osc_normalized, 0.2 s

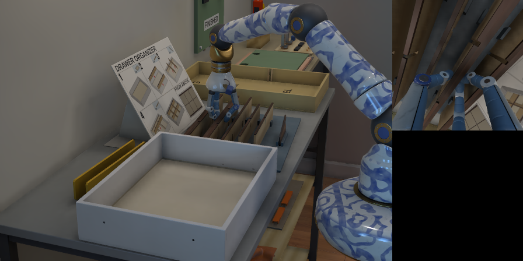R 497 -387 61, 0 0 -100, 99 -17 0, 9, tips 0 -17 146, 6 8 143, -5 8 143. Camera 368 1355 696, 11 -93 -36, -99 -12 0

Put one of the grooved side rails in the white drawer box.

[0.001, -0.001, 0.006, 0.000, 0.000, 0.000, 0.85, 0.000, 0.000, 0.000, 0.022, -0.001, 0.019, -0.029, -0.008, 0.022]
